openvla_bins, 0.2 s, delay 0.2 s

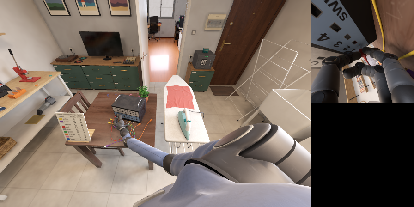R -422 145 1174, -55 -54 63, -50 82 26, 0, tips 0 -14 169, 15 9 175, -15 -26 119. Base. Camera 1732, 0 -72 -69

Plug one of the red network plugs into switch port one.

129 128 129 128 125 131 0 128 128 128 128 128 128 128 128 128 128 128 128
